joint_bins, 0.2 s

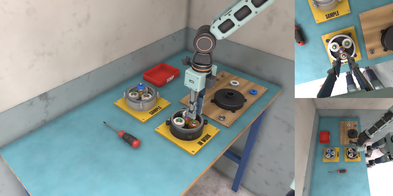R joints 13 28 30 114 -21 43 30, 463 87 979, 0 -1 -100, -1 -100 1, 26. Torso joints 417. Base. Camera 83 720 1583, 56 -57 -60, -72 -70 -1

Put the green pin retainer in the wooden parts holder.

126 131 126 129 126 125 131 47 128 128 128 128
